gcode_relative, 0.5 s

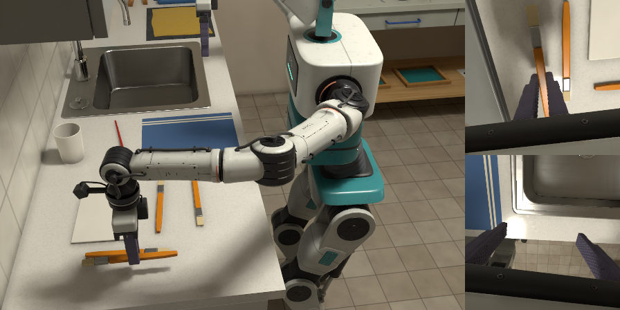R 387 -332 193, 0 0 -100, 0 -100 0, 128. L 550 468 53, 0 0 -100, 10 -100 0, 14. Base. Camera 354 1242 923, -3 -79 -61, -100 4 0

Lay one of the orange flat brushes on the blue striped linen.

T2 G91 G1 X-24.2 Y-105.4 Z15.9 A-0.2 B-0.2 C-18.8 S0.0
